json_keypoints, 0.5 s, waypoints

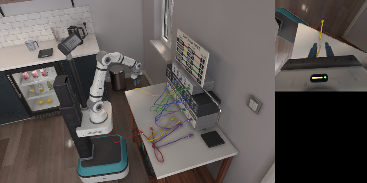R 438 289 867, -5 6 -100, 78 62 -1, 28. Base. Camera 333 -1244 1997, 6 78 -63, 99 -12 -6
{"arm": {"points": [444.8, 282.5, 986.6, 419.7, 274.6, 867.1, 457.1, 304.2, 866.8]}, "base": [0.0, 0.0, 0.000]}

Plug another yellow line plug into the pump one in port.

{"arm": {"points": [435.1, 290.2, 916.4, 410.0, 282.5, 796.9, 447.4, 312.0, 796.6]}, "base": [-0.1, 0.0, 0.000]}
